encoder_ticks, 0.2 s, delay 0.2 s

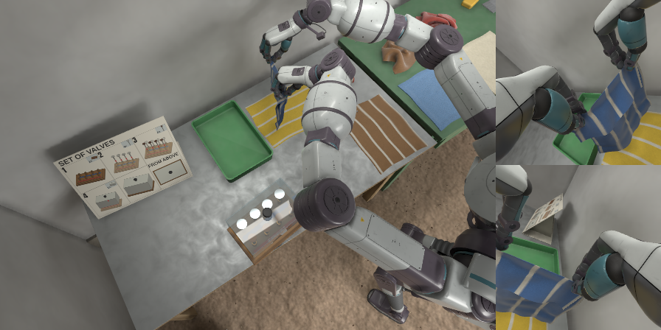R joints 136 39 -84 64 108 -57 -20, 989 -203 292, 16 16 -97, 71 66 23, 0, tips 20 46 154, 26 66 155, 6 62 155. L joints 151 12 -101 86 65 -89 94, 865 -91 293, 22 8 -97, -91 -34 -23, 0, tips 20 -49 154, 31 -64 156, 6 -62 154. Torso joints 290. Base. Camera 502 555 1268, 29 -31 -91, -82 -57 -6
3591,2491,1093,2777,3275,1404,1823,0,20,46,154,26,66,155,6,62,155,3767,2186,895,3031,2784,1036,3117,0,20,-49,154,31,-64,156,6,-62,154,290,0,0,2048

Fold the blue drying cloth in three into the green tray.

3592,2492,1093,2778,3273,1405,1823,0,25,78,140,29,45,145,7,51,149,3767,2187,895,3033,2784,1036,3117,0,25,-80,140,28,-41,145,7,-53,149,290,33,-64,2135
